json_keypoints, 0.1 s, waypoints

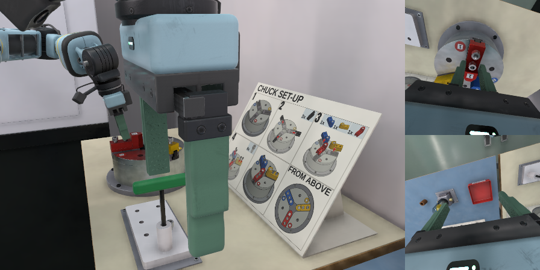R 312 -388 300, 0 0 -100, 0 100 0, 110. L 352 281 145, 19 0 -98, -1 100 0, 29. Base. Camera 255 -598 413, 34 89 -31, 93 -36 -2
{"right": {"points": [312.1, -387.5, 420.0, 312.1, -452.6, 300.0, 312.1, -322.6, 300.0]}, "left": {"points": [328.4, 280.6, 262.4, 351.3, 305.4, 144.7, 352.0, 256.1, 144.8]}, "base": [0.0, 0.0, 0.000]}

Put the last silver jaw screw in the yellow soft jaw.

{"right": {"points": [312.2, -387.5, 419.9, 312.2, -452.6, 299.9, 312.1, -322.6, 299.8]}, "left": {"points": [329.6, 276.5, 286.0, 349.1, 300.2, 167.4, 355.2, 251.3, 168.9]}, "base": [0.0, -0.4, 0.001]}
